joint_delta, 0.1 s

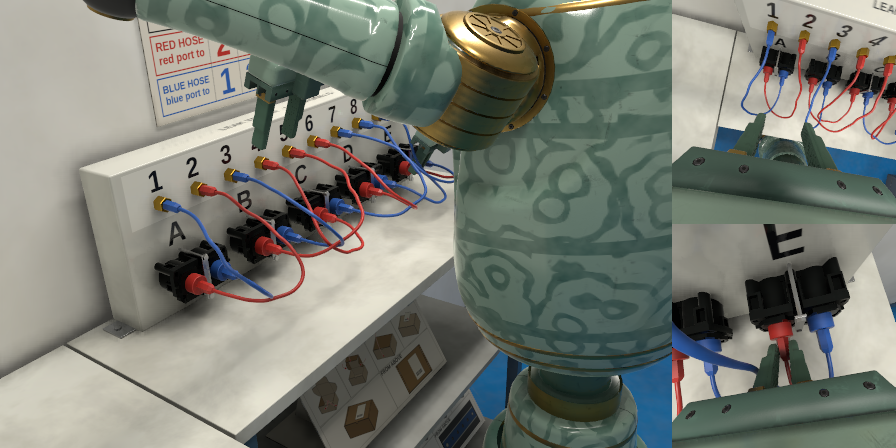R joints 99 71 -126 101 -135 40 -138, 504 -428 83, 50 -1 -87, 0 -100 1, 15. L joints 127 43 -104 135 -120 95 -117, 390 148 323, 38 0 -93, -1 -100 0, 50. Torso joints 354. Base. Camera -208 780 554, 57 -72 -40, -80 -60 -6

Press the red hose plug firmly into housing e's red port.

R495482504476516489495485 L498499498494500498496500
